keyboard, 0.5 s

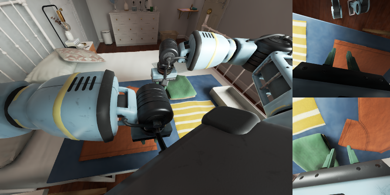R 79 367 396, -1 99 15, -99 0 -13, 36. L 12 372 120, -1 100 -1, -99 -1 -15, 34. Base. Head -31 49. Camera 1233, 0 75 66, 100 0 0

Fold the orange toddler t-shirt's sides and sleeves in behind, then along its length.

R> d5 f15 w7 e1 L> d19 f10 w3 e1
